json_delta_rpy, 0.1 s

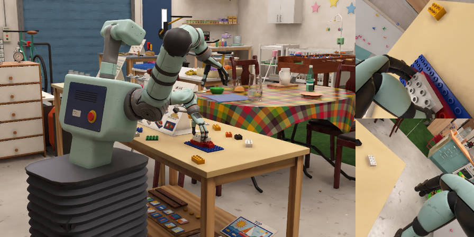R 371 -312 341, 0 0 -100, 91 -42 0, 81, tips 13 -10 103, 18 89 104, 3 90 105. L 558 -92 48, 3 -2 -100, 24 97 -1, 58, tips 11 -4 104, 18 -74 105, 4 -75 105. Base. Camera -1006 -1323 563, 74 64 -21, 66 -75 0

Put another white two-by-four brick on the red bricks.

{"right": {"position": {"x": -0.3, "y": -0.1, "z": 0.1}}, "left": {"position": {"x": -0.4, "y": 0.2, "z": -3.4}, "grip": 0.53, "thumb": {"thumb_x": 0.0, "thumb_y": -2.1, "thumb_z": -2.0}, "index": {"index_x": 0.0, "index_y": 2.0, "index_z": -1.0}, "middle": {"middle_x": 0.0, "middle_y": 1.1, "middle_z": -0.1}}}
